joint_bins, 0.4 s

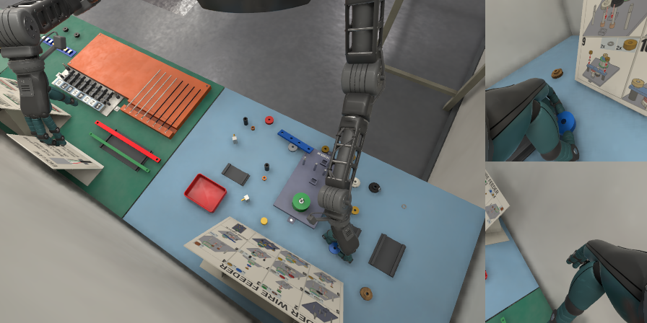R joints -30 59 47 129 66 -80 14, 405 -467 411, 0 0 -100, 100 0 0, 96, tips 15 -12 123, 21 106 124, 4 106 125, -13 107 122. L joints 26 13 -29 52 -11 -45 79, 635 262 -3, 14 -15 -98, -76 -65 -1, 20, tips 16 -21 106, 17 -68 107, 6 -44 73, -10 -40 65. Torso joints 525. Base. Camera 751 64 974, -40 -12 -91, -6 99 -10

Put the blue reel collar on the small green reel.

128 128 128 128 128 128 128 255 128 128 128 128 128 128 128 128 128 128 128 128 116 136 131 168 135 103 120 10 129 123 127 130 133 127 128 128 126 128 129 125 128 128 128 128
